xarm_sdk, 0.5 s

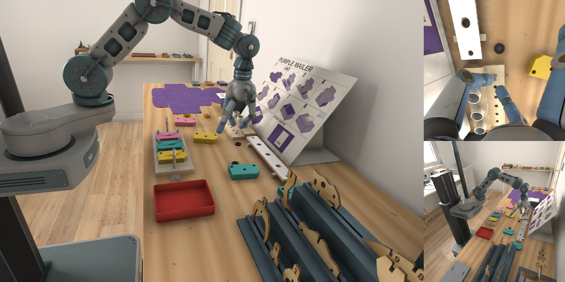R 646 100 857, 0 0 -100, -68 73 0, 12, tips 0 -16 157, 124 0 138, 0 16 158, -124 0 138. Base. Camera 357 -639 1186, 23 86 -46, 97 -23 5
arm.set_servo_cartesian([645.8, 100.3, 857.2, -180.0, 0.1, -137.2])
arm.set_gripper_position(66)
arm.move_thumb(0.0, -15.6, 157.4)
arm.move_index(123.7, 0.0, 137.8)
arm.move_middle(0.0, 15.8, 157.7)
arm.move_ring(-124.3, 0.0, 137.9)
base.move(0.0, 0.0, 0.0)

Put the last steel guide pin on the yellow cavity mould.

arm.set_servo_cartesian([645.8, 99.5, 837.4, -180.0, 0.0, -137.3])
arm.move_index(123.6, 0.0, 138.9)
arm.move_middle(0.0, 15.9, 157.7)
arm.move_ring(-124.4, 0.0, 138.2)
